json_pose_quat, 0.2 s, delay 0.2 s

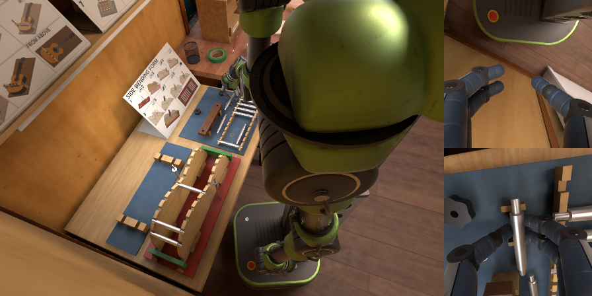R 179 -620 833, 2 4 -100, -89 45 0, 10, tips 0 -13 144, 12 13 146, -12 13 146. L 34 220 661, 0 0 -100, -100 0 0, 34, tips 0 26 146, 12 -25 147, -12 -25 147. Base. Camera 167 391 1846, 6 -56 -83, -99 4 -10
{"right": {"position": [0.179, -0.620, 0.833], "rotation": [0.017, -0.524, 0.851, 0.011], "gripper": 0.010, "thumb": [0.000, -0.013, 0.144], "index": [0.012, 0.013, 0.146], "middle": [-0.012, 0.013, 0.146]}, "left": {"position": [0.034, 0.220, 0.661], "rotation": [0.000, -0.707, 0.707, 0.002], "gripper": 0.034, "thumb": [0.000, 0.026, 0.146], "index": [0.012, -0.025, 0.147], "middle": [-0.012, -0.025, 0.147]}, "base": [0.000, 0.000, 0.000]}

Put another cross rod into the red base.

{"right": {"position": [0.185, -0.601, 0.883], "rotation": [0.016, -0.545, 0.838, 0.013], "gripper": 0.000, "thumb": [0.000, 0.007, 0.134], "index": [0.012, -0.004, 0.138], "middle": [-0.012, -0.005, 0.138]}}
